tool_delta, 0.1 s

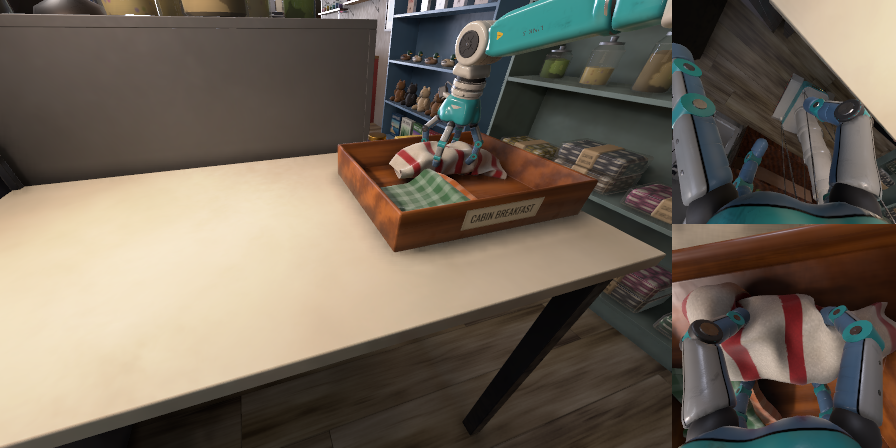R 259 225 606, -3 99 12, 80 9 -59, 93, tips 0 -53 123, 54 0 123, 0 53 123, -59 0 123. L -440 129 -67, 1 100 1, -22 -1 98, 58, tips 0 35 123, 97 0 108, 0 -36 123, -96 0 108. Base. Head -31 35. Camera 289, 0 58 81, 100 0 0

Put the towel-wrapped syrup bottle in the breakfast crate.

R503496505501500495485t500515500i474500498m500478499r529500499 L500499500t500500500i499500500m500500500r501500500 B500500500
